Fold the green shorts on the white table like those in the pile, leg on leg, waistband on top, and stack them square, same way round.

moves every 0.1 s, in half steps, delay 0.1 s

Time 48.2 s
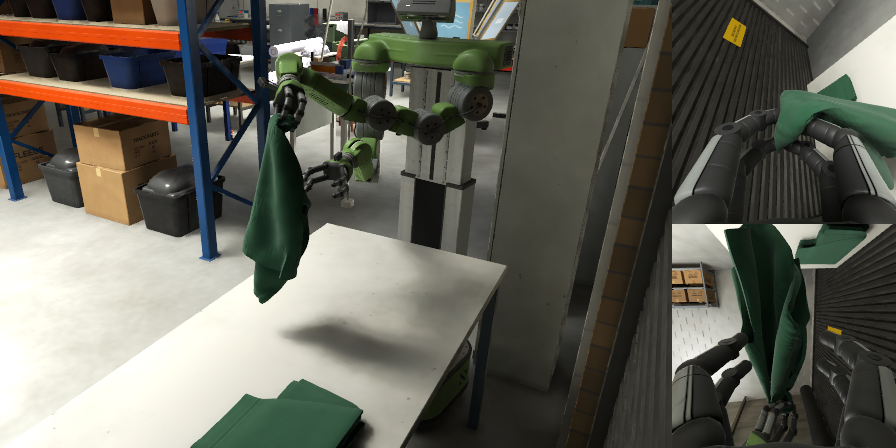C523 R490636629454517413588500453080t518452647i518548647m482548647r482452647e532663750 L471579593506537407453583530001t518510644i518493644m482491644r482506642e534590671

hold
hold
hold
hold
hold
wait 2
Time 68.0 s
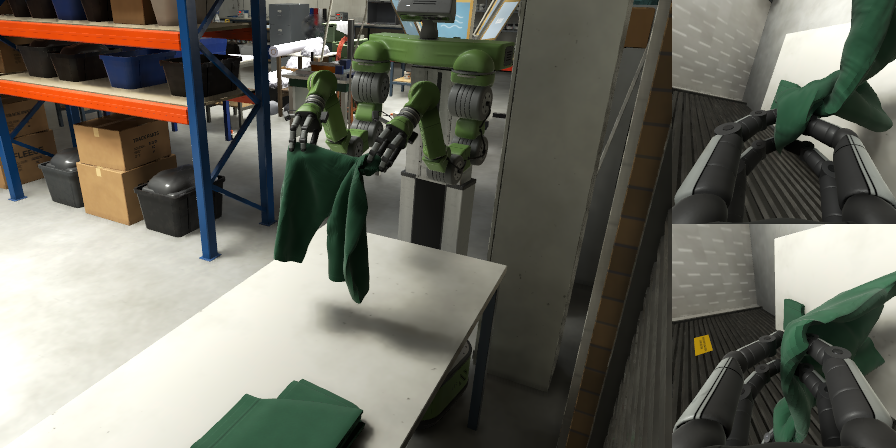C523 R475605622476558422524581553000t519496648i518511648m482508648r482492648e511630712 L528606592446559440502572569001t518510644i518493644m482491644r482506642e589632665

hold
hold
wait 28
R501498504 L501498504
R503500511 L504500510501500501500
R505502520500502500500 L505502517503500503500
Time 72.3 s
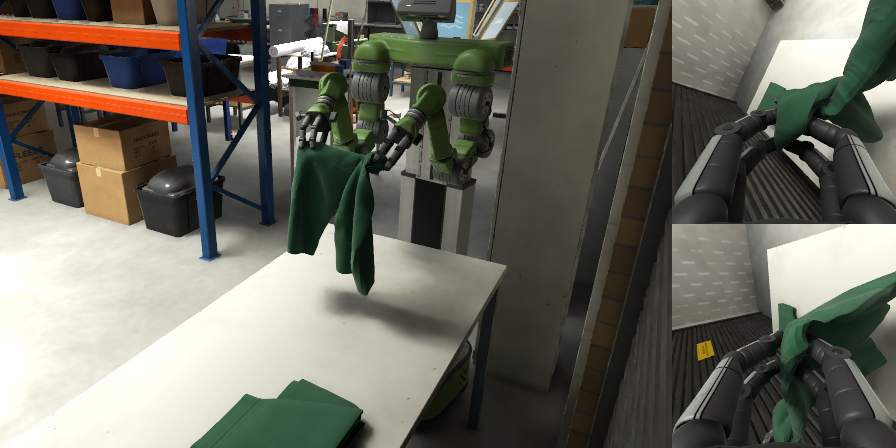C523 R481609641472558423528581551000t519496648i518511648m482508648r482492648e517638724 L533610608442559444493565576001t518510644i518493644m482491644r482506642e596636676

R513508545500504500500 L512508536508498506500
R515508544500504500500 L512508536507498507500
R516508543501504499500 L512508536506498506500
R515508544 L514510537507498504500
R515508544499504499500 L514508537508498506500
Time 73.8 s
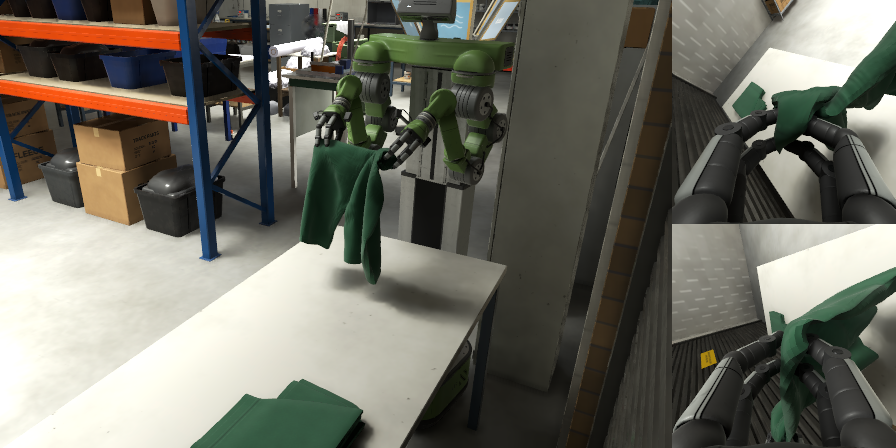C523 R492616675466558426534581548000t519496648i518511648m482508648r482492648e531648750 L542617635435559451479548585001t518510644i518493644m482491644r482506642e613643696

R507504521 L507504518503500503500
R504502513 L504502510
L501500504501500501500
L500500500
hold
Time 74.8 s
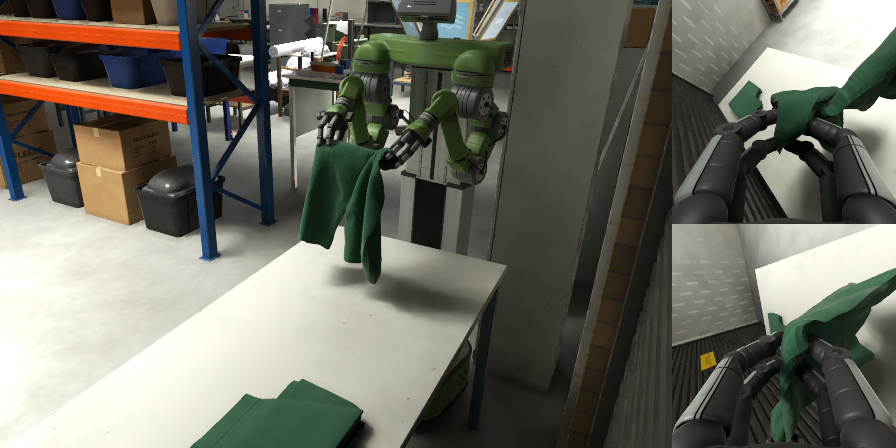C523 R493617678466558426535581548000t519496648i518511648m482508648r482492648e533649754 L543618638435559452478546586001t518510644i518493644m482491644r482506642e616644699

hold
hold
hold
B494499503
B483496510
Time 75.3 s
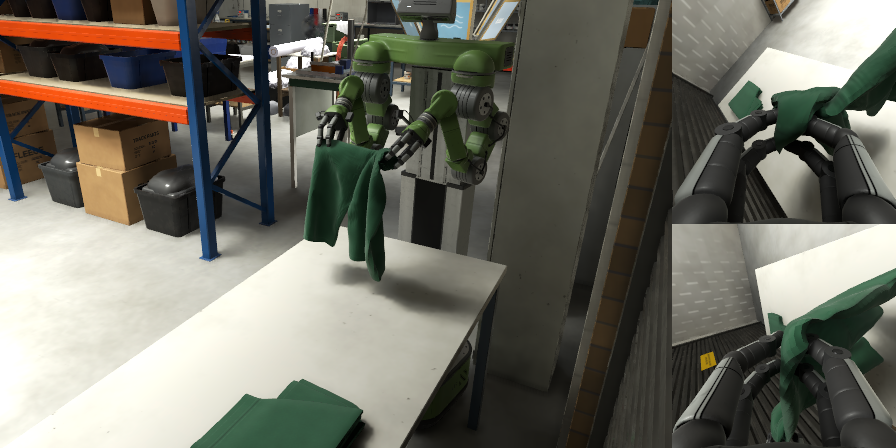C523 R493618678466558426535581548000t519496648i518511648m482508648r482492648e533649754 L543619637435559452478545586001t518510644i518493644m482491644r482506642e616644699

B472494516
R508494514497500500500 B471493517
B481496511
hold
B500500500
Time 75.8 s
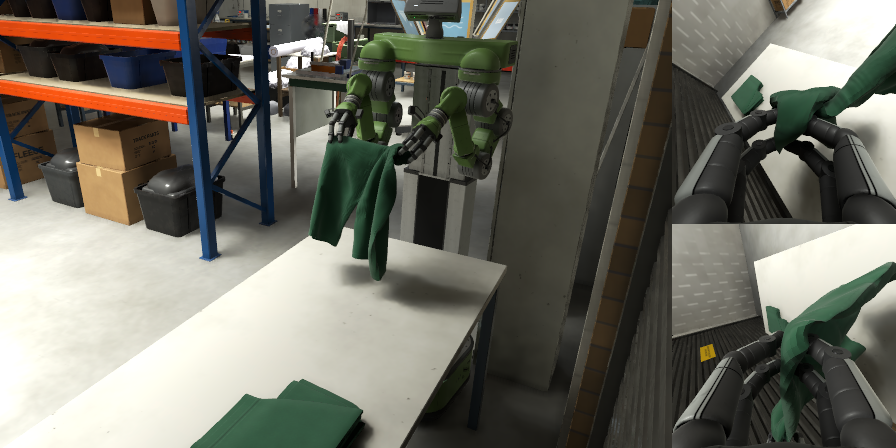C523 R503616687469557424533581548000t519496648i518511648m482508648r482492648e537650762 L554617649437558449474546585001t518510644i518493644m482491644r482506642e623644710

B500500500
B499500501
L506496506 B497499502
B495499503
B493499504
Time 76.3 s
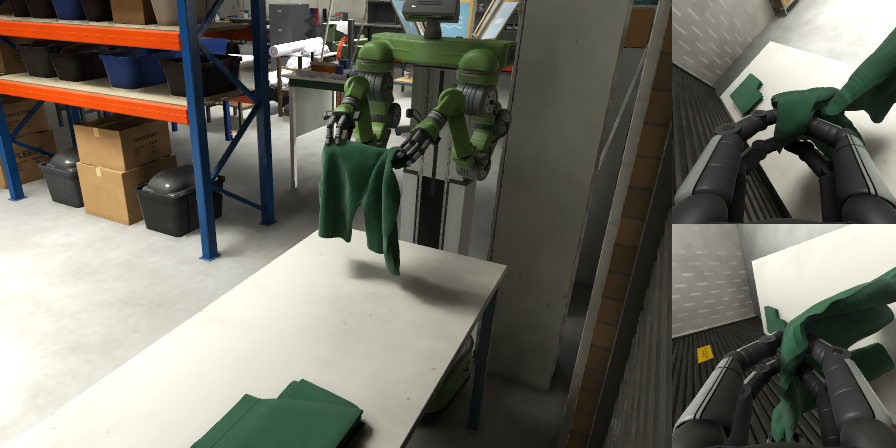C523 R501618684470558425533581549000t519496648i518511648m482508648r482492648e537650762 L552619645437559449474545585001t518510644i518493644m482491644r482506642e623644711

B492499504
B492498504
B492498504
B492498505
B491498505
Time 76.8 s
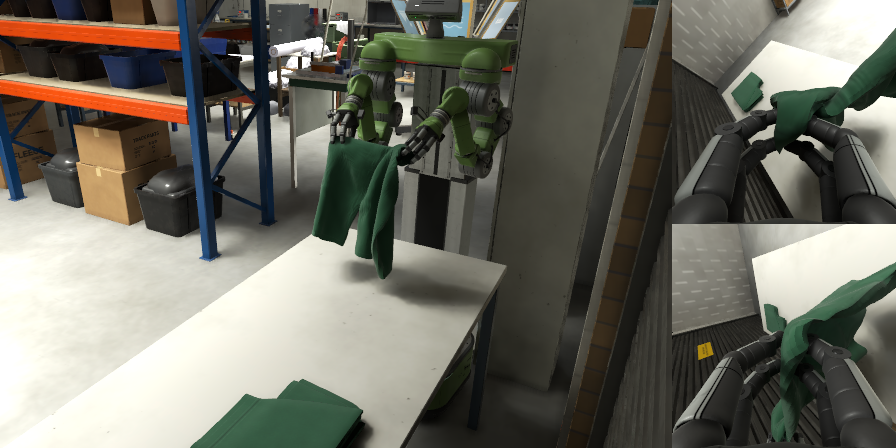C523 R504618687471558424532581549000t519496648i518511648m482508648r482492648e539650765 L556619649438559448472545585001t518510644i518493644m482491644r482506642e626644715

B491498506
B490498506
B489498506
B489498506
B490498506
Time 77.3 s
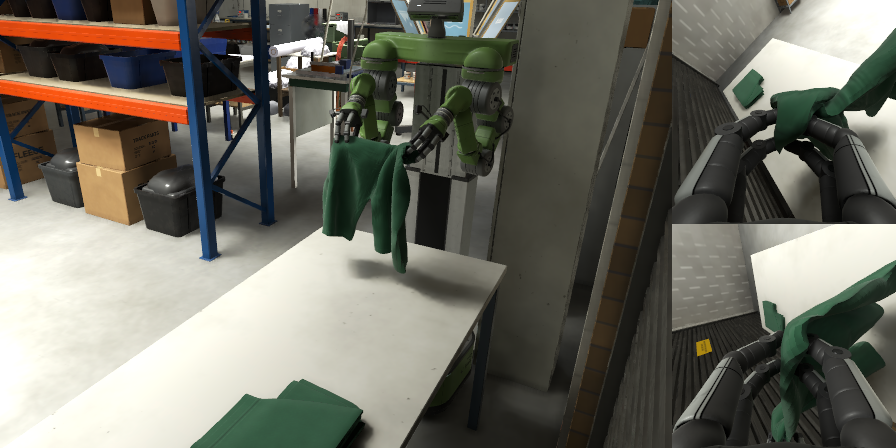C523 R508617690472558423531581550000t519496648i518511648m482508648r482492648e541650769 L561619654439559447471545584001t518510644i518493644m482491644r482506642e628644720

B490497506
B489497506
B489498507
B489498507
B489498506
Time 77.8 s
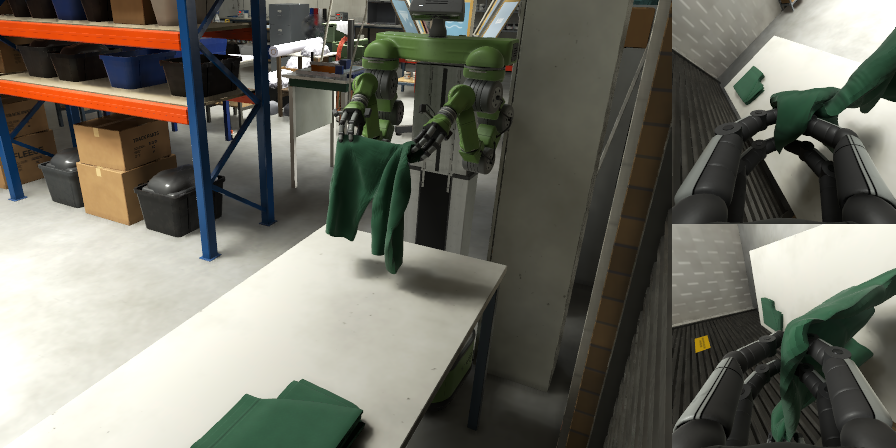C523 R511618693474558423530581551000t519496648i518511648m482508648r482492648e543650773 L565619658440559446469545583001t518510644i518493644m482491644r482506642e631644726

B489498505
B490498505
B491498506
B492498506
B492498505
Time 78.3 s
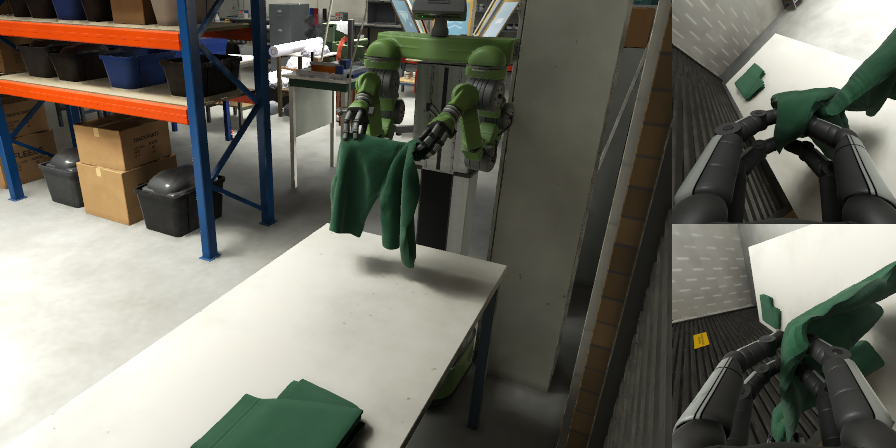C523 R515617697476558422529581551000t519496648i518511648m482508648r482492648e544650777 L570619663442559444467546583001t518510644i518493644m482491644r482506642e634644732

B492498504
B493498504
B494499503
B495499503
B496499502
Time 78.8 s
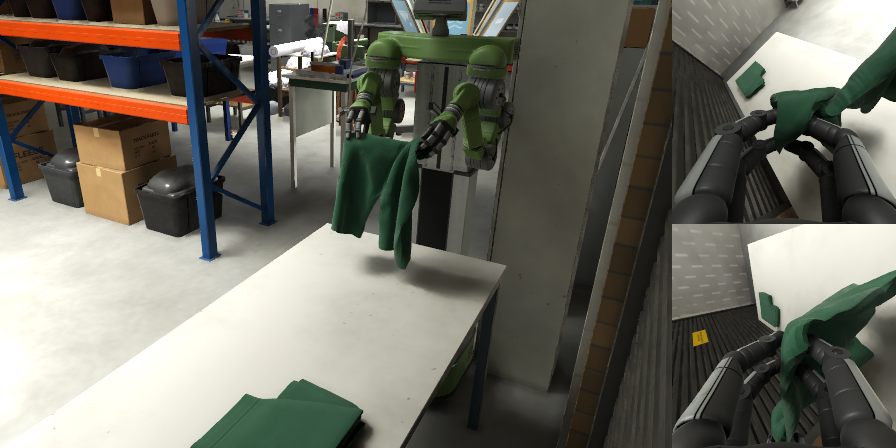C523 R517617699477558422528581552000t519496648i518511648m482508648r482492648e546650780 L572619666442559443466546582001t518510644i518493644m482491644r482506642e636644737

B497499502
B497500501
hold
hold
hold
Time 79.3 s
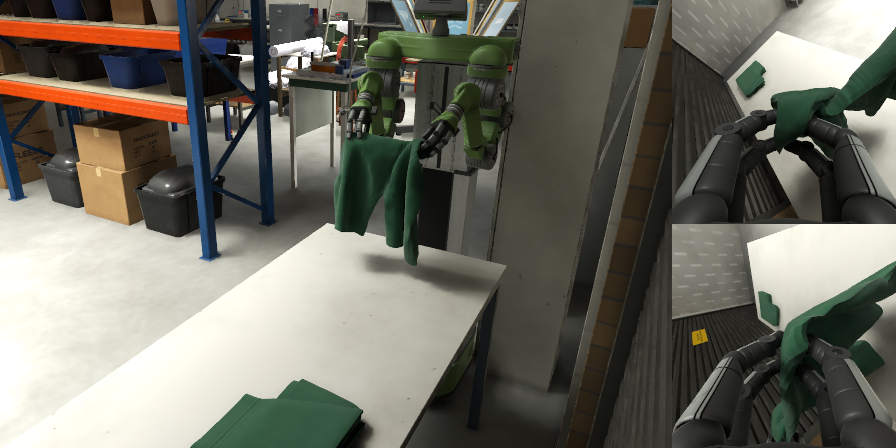C523 R518617700477558422528581552000t519496648i518511648m482508648r482492648e546650781 L573619667443559443465546582001t518510644i518493644m482491644r482506642e637644738

hold
hold
hold
hold
hold
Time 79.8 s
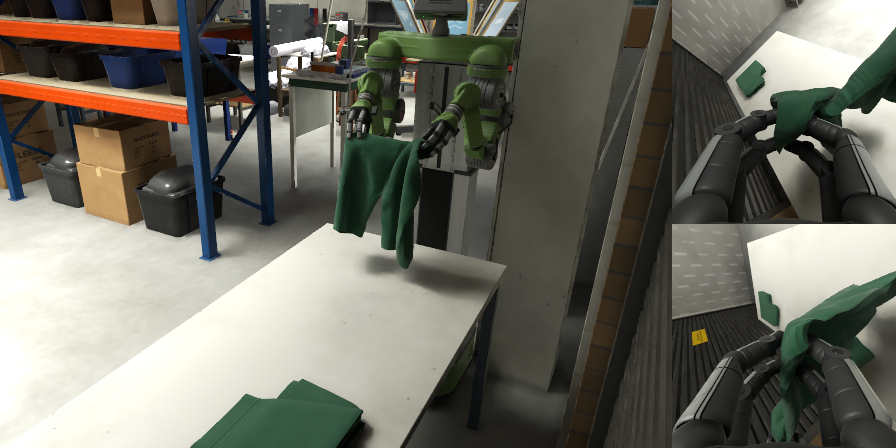C523 R518618700477558422528581552000t519496648i518511648m482508648r482492648e546650781 L573619667443559443465545582001t518510644i518493644m482491644r482506642e637644738

hold
hold
hold
hold
hold
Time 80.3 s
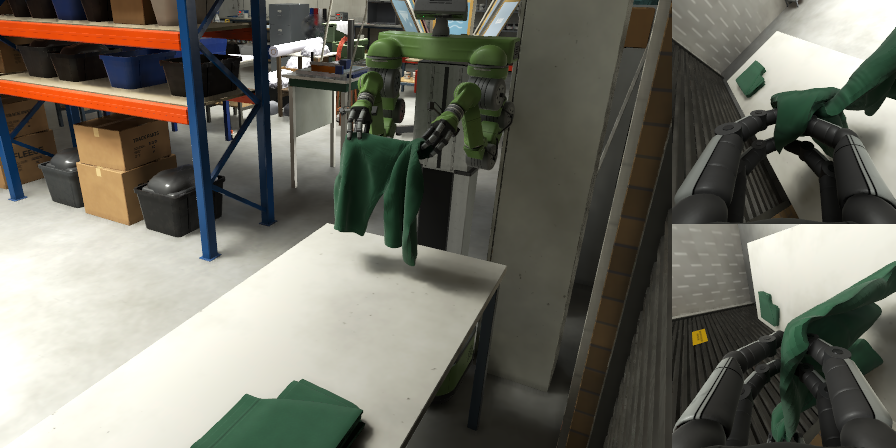C523 R518617700477558422528581552000t519496648i518511648m482508648r482492648e546650781 L573619667443559443465545582001t518510644i518493644m482491644r482506642e637644738

hold
hold
hold
hold
hold
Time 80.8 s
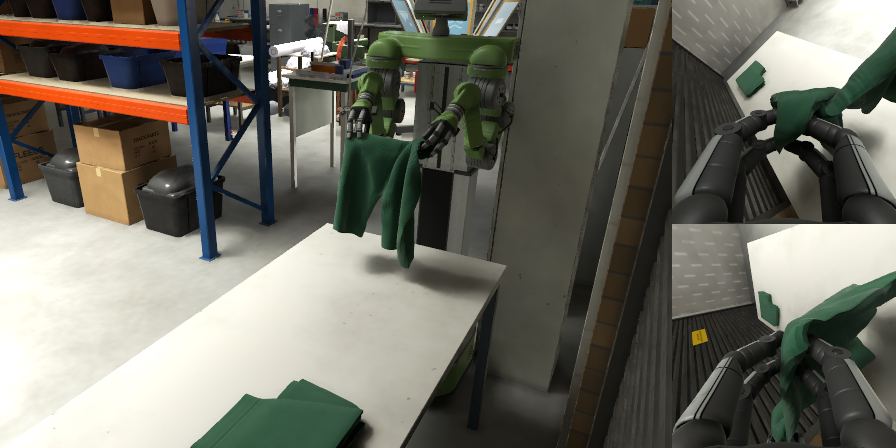C523 R518617700477558422528581552000t519496648i518511648m482508648r482492648e546650781 L573619667443559443465545582001t518510644i518493644m482491644r482506642e637644738

hold
hold
hold
hold
hold
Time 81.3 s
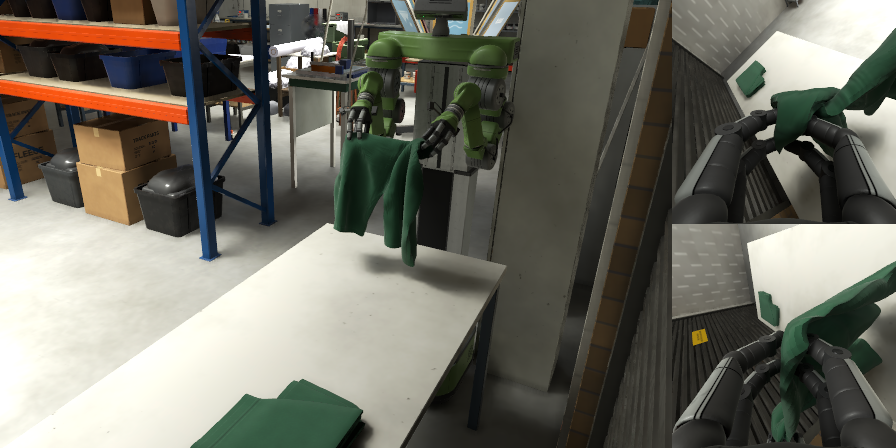C523 R518617700477558422528581552000t519496648i518511648m482508648r482492648e546650781 L573619667443559443465545582001t518510644i518493644m482491644r482506642e637644738

R501506501e500506500 L501504501e500506500
R501520501e500520500 L501518501e500520500
R501536501e500536500 L501536501e500536500
R501548501e501548501 L501550501e503548503
R500554500e501552504 L501554501e504552504
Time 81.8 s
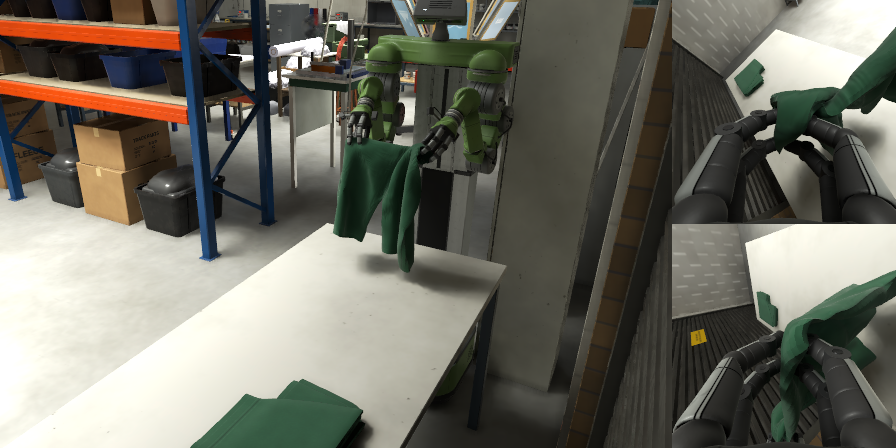C523 R518622700477558422528581552000t519496648i518511648m482508648r482492648e546654781 L573623667443559443465545582001t518510644i518493644m482491644r482506642e637648738

R499554501e501552504 L501554501e503552503
R500546503e500548500 L500544500500500500500e500546500
R500532503e497538494 L500532500e496538496
R501516501e497520491 L500514503e496522493
Re499506496
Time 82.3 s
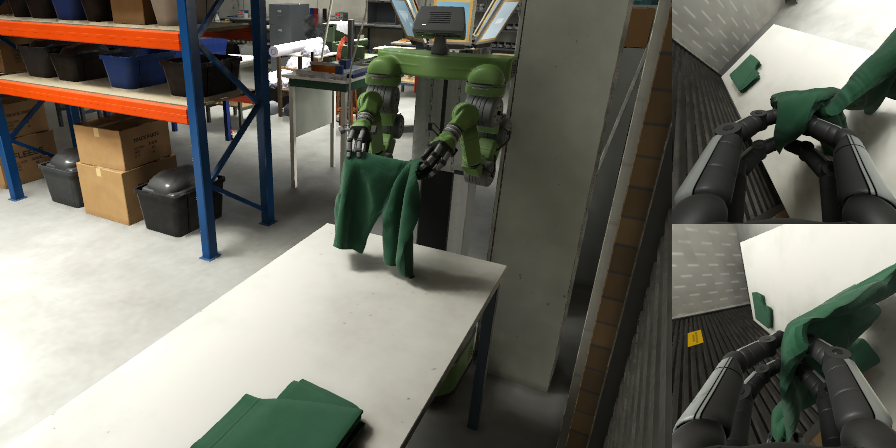C523 R518635700477558422528581552000t519496648i518511648m482508648r482492648e546666782 L573636667443559443465546582001t518510644i518493644m482491644r482506642e637660739

hold
L501500501
hold
hold
hold
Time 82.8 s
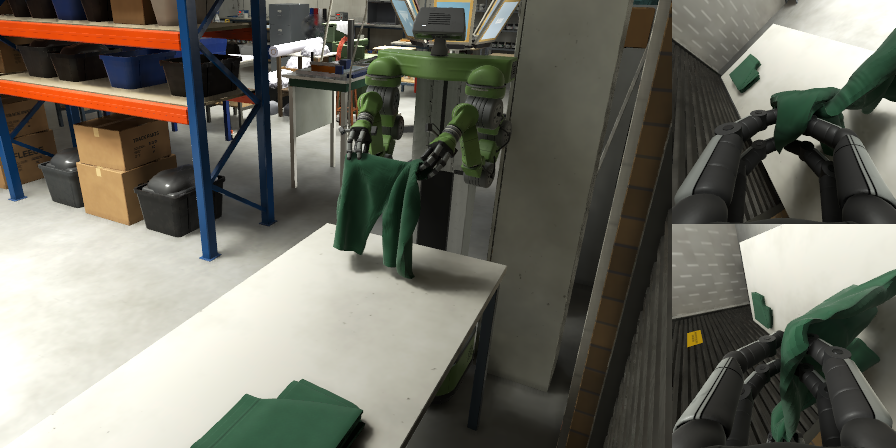C523 R518635700477558422528581552000t519496648i518511648m482508648r482492648e546667781 L573636667443559443466546582001t518510644i518493644m482491644r482506642e637661738

hold
hold
hold
hold
hold
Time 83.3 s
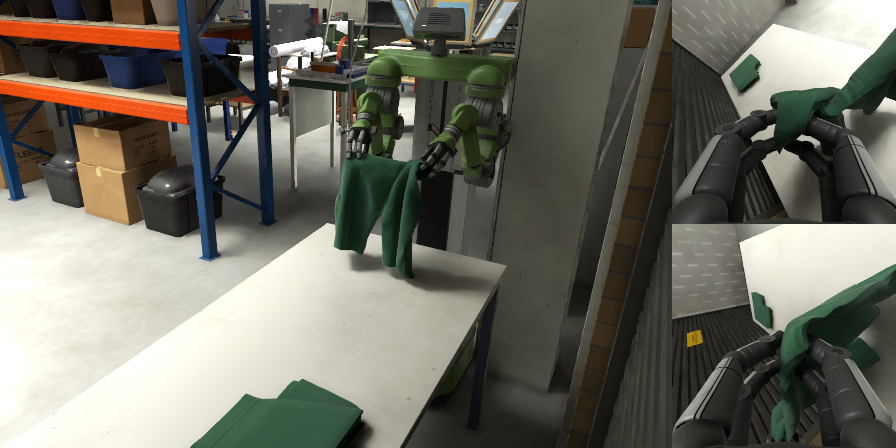C523 R518635700477558422528581552000t519496648i518511648m482508648r482492648e546667781 L573636667443559443466546582001t518510644i518493644m482491644r482506642e637661738

hold
hold
hold
hold
hold
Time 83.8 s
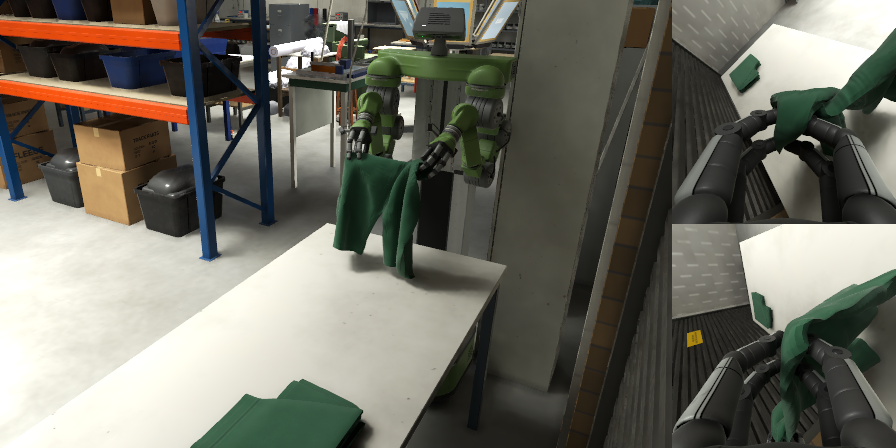C523 R518635700477558422528581552000t519496648i518511648m482508648r482492648e546667781 L573636667443559443466546582001t518510644i518493644m482491644r482506642e637661738

hold
hold
hold
hold
hold
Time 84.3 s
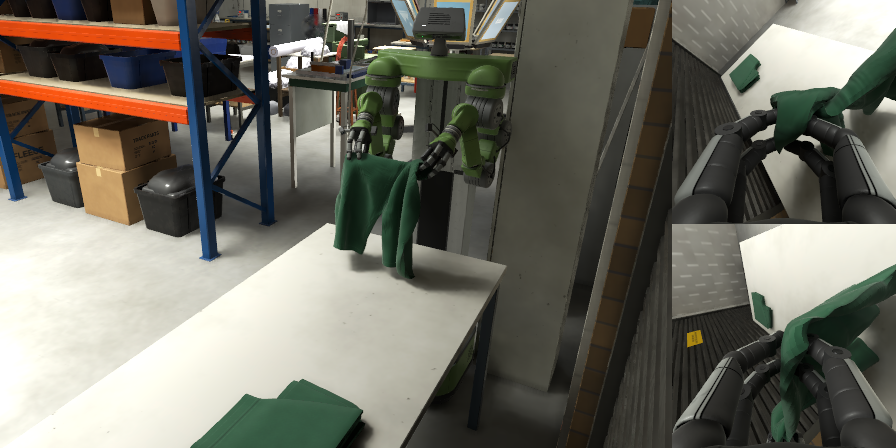C523 R518635700477558422528581552000t519496648i518511648m482508648r482492648e546667781 L573636667443559443466546582001t518510644i518493644m482491644r482506642e637661738

hold
hold
hold
hold
hold
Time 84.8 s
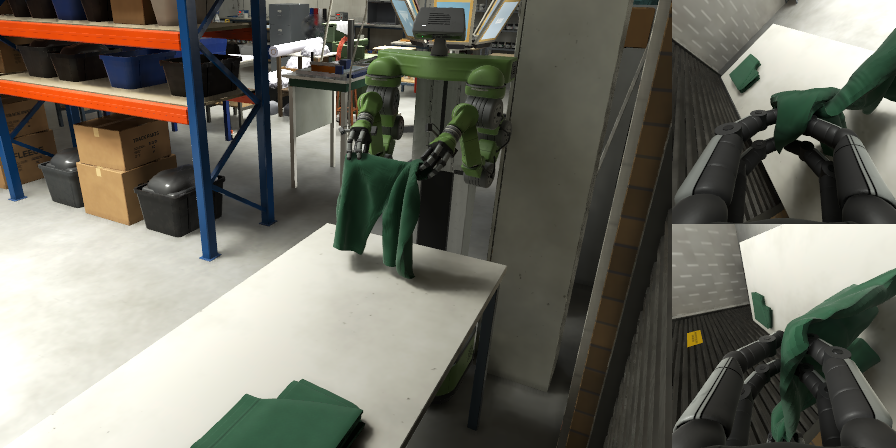C523 R518635700477558422528581552000t519496648i518511648m482508648r482492648e546667781 L573636667443559443466546582001t518510644i518493644m482491644r482506642e637661738

hold
hold
hold
hold
hold
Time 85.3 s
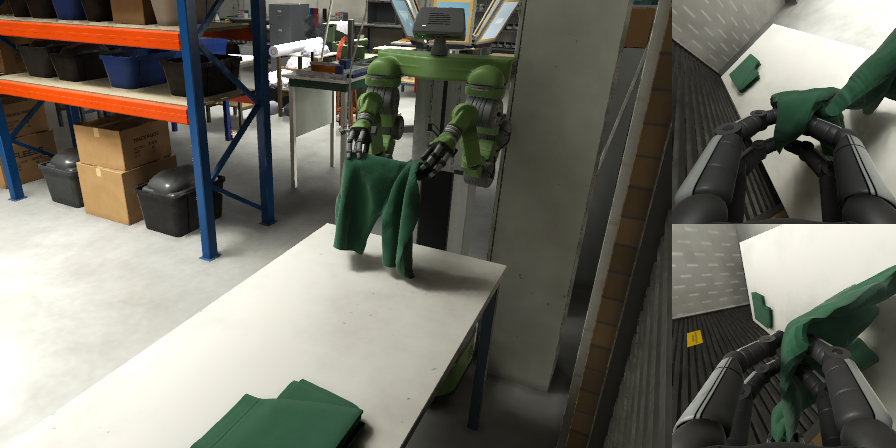C523 R518635700477558422528581552000t519496648i518511648m482508648r482492648e546667781 L573636667443559443466546582001t518510644i518493644m482491644r482506642e637661738

hold
hold
hold
hold
hold
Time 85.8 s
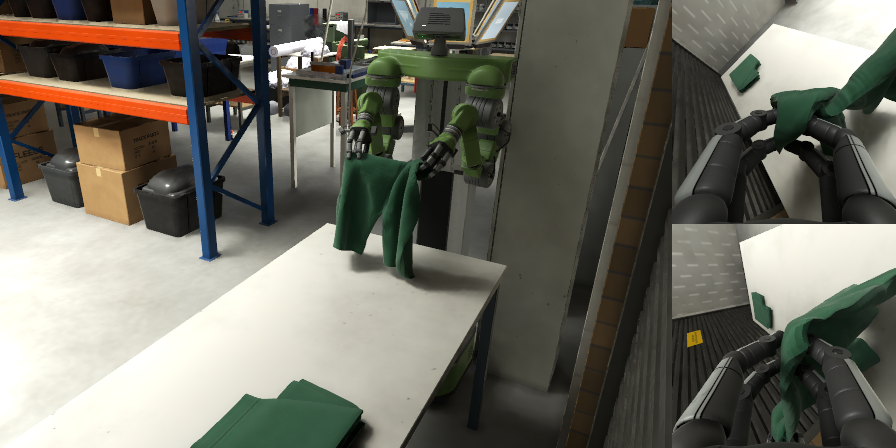C523 R518635700477558422528581552000t519496648i518511648m482508648r482492648e546667781 L573636667443559443466546582001t518510644i518493644m482491644r482506642e637661738

hold
hold
hold
hold
hold
R496508499 L496506499
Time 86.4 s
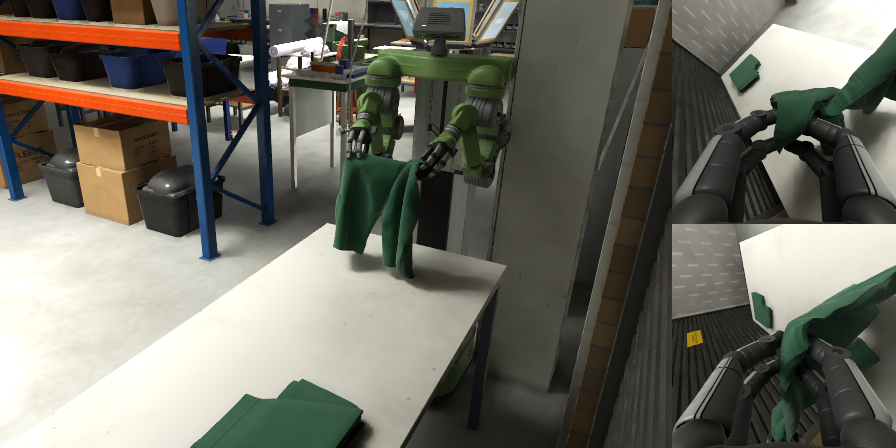C523 R518635700477558422528581552000t519496648i518511648m482508648r482492648e546667781 L573636667443559443466546582001t518510644i518493644m482491644r482506642e637661738

R492520497501502499500 L489516494e494514491
R487534493501502496500e499508499 L483526488501498499500e493518487
R483540488501504496500 L478528483501496499500
R478542483500504497500 L473528478
R478540480500504497500 L474526473503498500500
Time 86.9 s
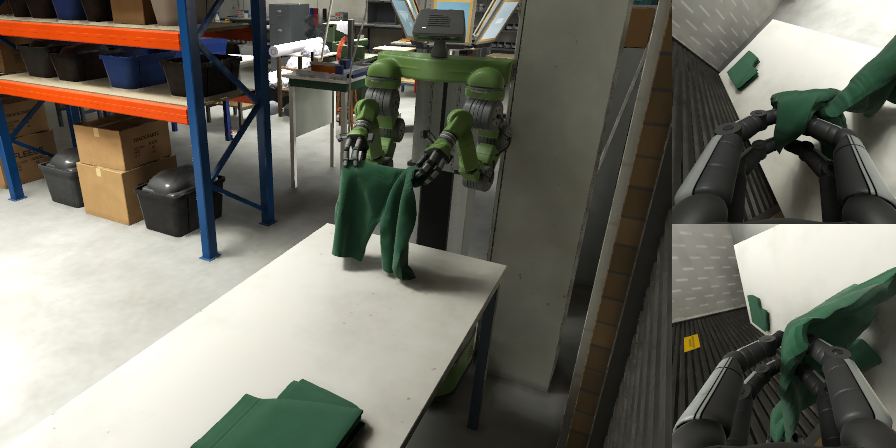C523 R515643698477559423531580552000t519496648i518511648m482508648r482492648e546671782 L569642664444560443465545582001t518510644i518493644m482491644r482506642e635664736

R476536476503504497500 L472524468504498499500
R475530471504502499500 L474520464503500497500
R472526466506502500500 L471516461503500497500
R471520461506502500500 L469514460503500497500
R469518460506502500500 L469516460504500496500
